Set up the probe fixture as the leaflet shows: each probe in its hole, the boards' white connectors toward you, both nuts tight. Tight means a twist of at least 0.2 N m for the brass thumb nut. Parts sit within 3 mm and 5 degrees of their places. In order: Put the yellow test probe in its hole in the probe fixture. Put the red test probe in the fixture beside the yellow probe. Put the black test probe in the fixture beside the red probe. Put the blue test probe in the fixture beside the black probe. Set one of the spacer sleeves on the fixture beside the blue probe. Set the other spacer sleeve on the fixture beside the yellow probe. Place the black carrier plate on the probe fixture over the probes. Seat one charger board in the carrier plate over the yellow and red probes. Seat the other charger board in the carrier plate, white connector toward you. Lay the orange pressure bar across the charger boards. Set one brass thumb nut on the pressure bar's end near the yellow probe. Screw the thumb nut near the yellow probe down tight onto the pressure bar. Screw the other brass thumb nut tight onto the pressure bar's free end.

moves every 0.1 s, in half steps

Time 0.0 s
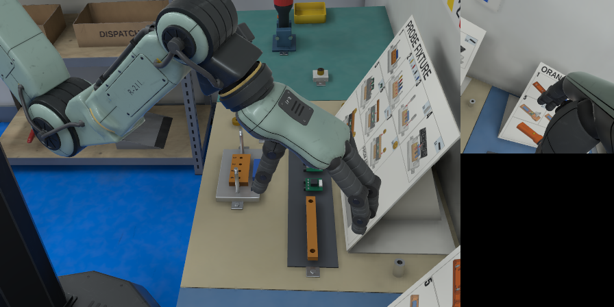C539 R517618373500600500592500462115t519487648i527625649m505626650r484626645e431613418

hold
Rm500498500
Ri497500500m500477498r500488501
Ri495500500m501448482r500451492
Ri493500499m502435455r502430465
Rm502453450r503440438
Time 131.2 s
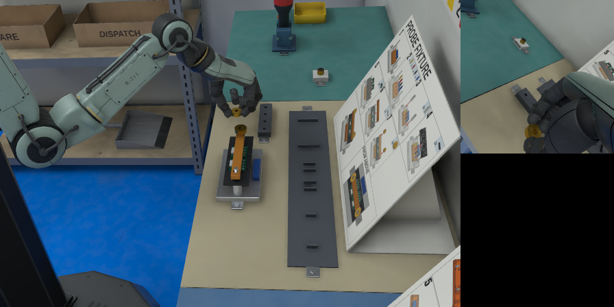C539 R491675510500600500596500527018t519538649i531576650m508574649r487549573e394651460

R500428425500492500500t501513496i499492498m499494497r500501497
R499438410500492500500t501515496r500501497
R500450401499492502500r500501497
R500460397499490502500
R501470395499490502500r500501498
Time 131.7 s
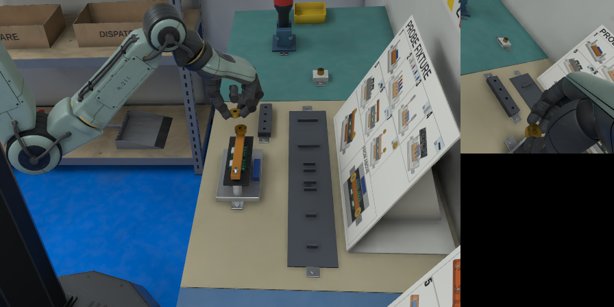C539 R491660485500600501594499535017t519539649i531576650m508574649r487550569e394651456

R501478392497490501500
R500486390497490501500
R500494390499488502500
R497508395499486502500
R497522406498486499500
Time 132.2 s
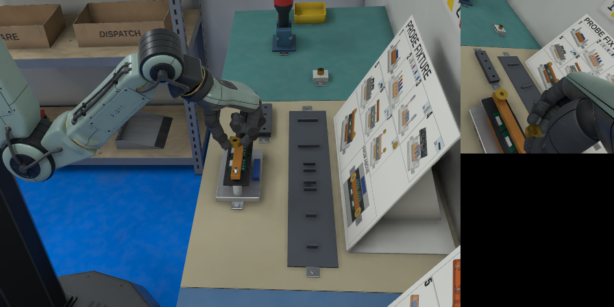C539 R491659456500600501589500546017t519539649i531576650m508574649r487551568e396651450

R497532440498490499500
R498536473
R498524492499498502500
R500508500
hold
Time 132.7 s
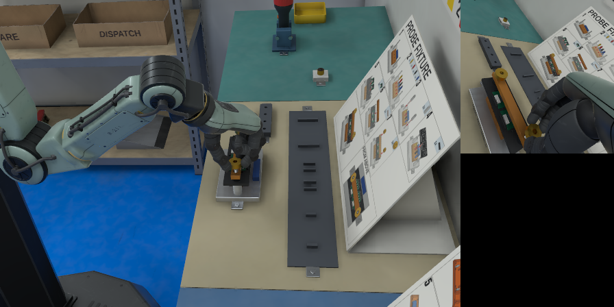C539 R490665450500600500587500549017t519539649i531576650m508574649r487551568e395651448

R500500500
hold
R500500500502500501500
R500502500505500503500
R501508498506500501500
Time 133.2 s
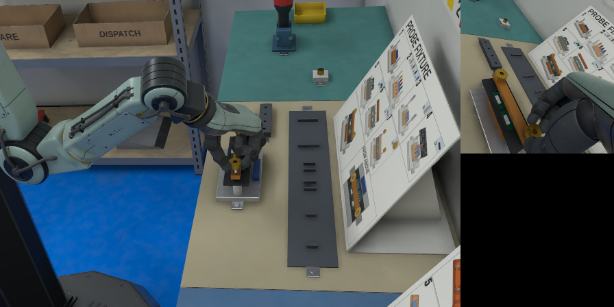C539 R490666450499600503587500549017t519539649i531576650m508574649r487551568e395651448

R501514498503504499500
R500510500500522500500t500514496i499491497m500494498r499501500
R499502502500540500500
R499502502500552500500
R500502500500554500500
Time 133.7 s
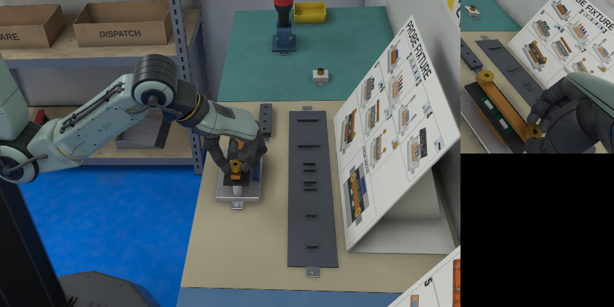C539 R490667450500600504598500520017t518539649i531575650m508574649r486552568e389652450

R500502500500536500500
hold
Rt503512497i498493498m500495499
Rt503514496m500495498
R498502499498500499500t502511497i499494498m500496498
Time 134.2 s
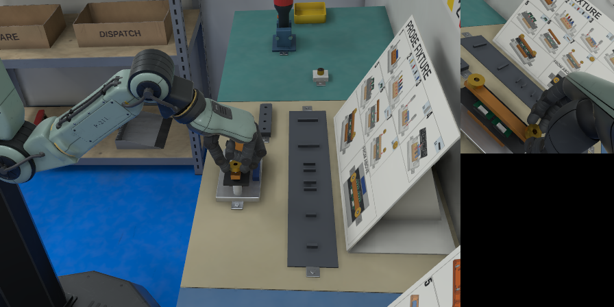C539 R490667450500600504600499509017t518538649i531575650m508574649r486552568e387652451

R491500499496500500500t500504499i500498499m500499499
R482500498493498500500t499500500i501500500m500501500
R484500488494496501500t499498500i500499500
R491502476
R506502471499498502500
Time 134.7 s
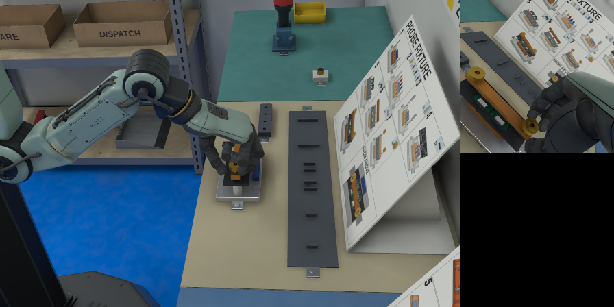C539 R489667448501600500599499511023t518538648i534584651m508576649r486552568e385652451

R519502474499498502500i498491498
R520502494500498500500i498490497m500499500
R516500519500496500500i498493498
R507498542i499499500
R496498549500498500500t500499500i500502501r500499503
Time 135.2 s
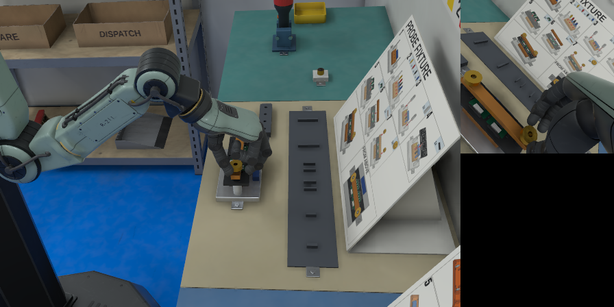C539 R492667450500600500599500514023t512533649i531574649m508575649r486552568e389652451

R486500545500496500500t505501500i500501501
R481500531t508505499
R479500503500498500500t505504499
R480500478t501501500
R490502456502498501500t499500501
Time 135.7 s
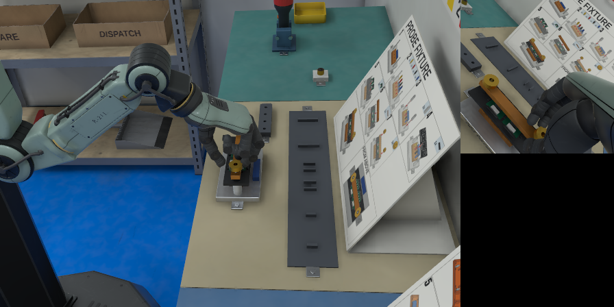C539 R488667453500600500599500517024t520536648i531575650m509584652r486551571e385652451

R500504446502498501500m499491498
R512504454500498500500t499500500m499487496
R518504467499498502500i499493498m499491497
R519502493499498502500i499491498m500499500
R514500518i499493498m500503501
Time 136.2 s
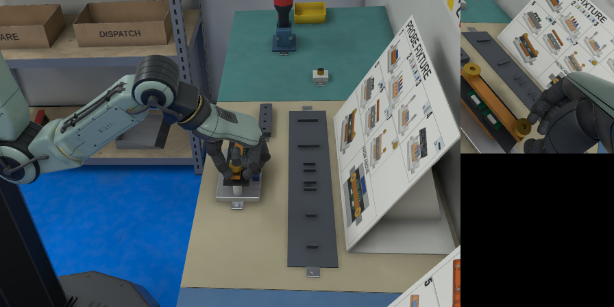C539 R492667446500600500598500519018t519536649i531574650m508572649r486551571e390652450

R504500540500498500500i499496499
R494500548500496500500i500501500r500499502
R484500542
R479500530500498500500t506506500i500503501
R479500503500498500500
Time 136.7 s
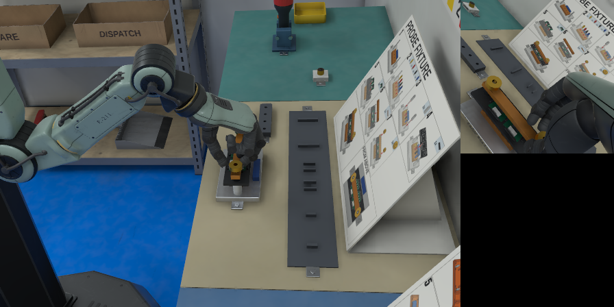C539 R489667456500600500598500522021t519536649i531575650m508577650r486550572e387652451

R481500477500498500500t501501500
R492500455500498500500t499500500
R503504446502498501500m500491498
R514504455501498503500m499488497
R522504469499498502500i499493498m500492497
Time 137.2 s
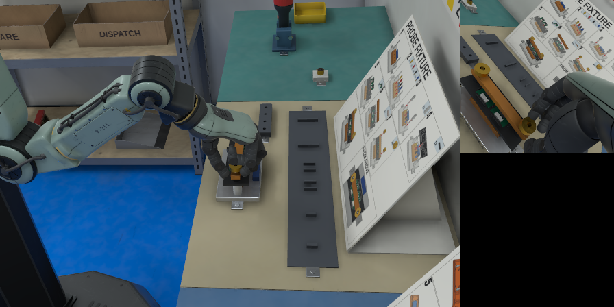C539 R491667446500600500597500524022t518536649i532581651m508573649r486550572e388652450

R520502494i498490498m500499500
R513500520500498500500i499493498m500502501
R501498540498496499500i499496499m500503501
R489500548i500501500r500500501
R481500542500498500500t505503500m500501500
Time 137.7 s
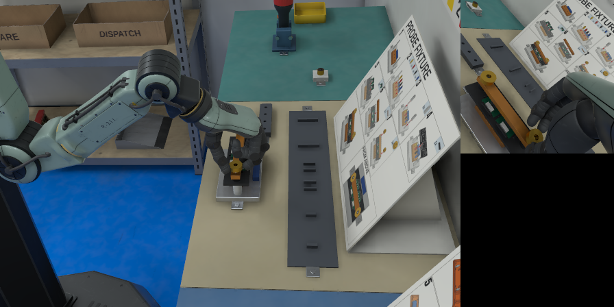C539 R491668453500600499596500526023t515532649i530573649m508575649r486550573e389652450

R479500527t506506499i501503501
R479500499502498501500
R483502475502496501500t500501499
R494502456t499499500
R507502448500498500500m499491497
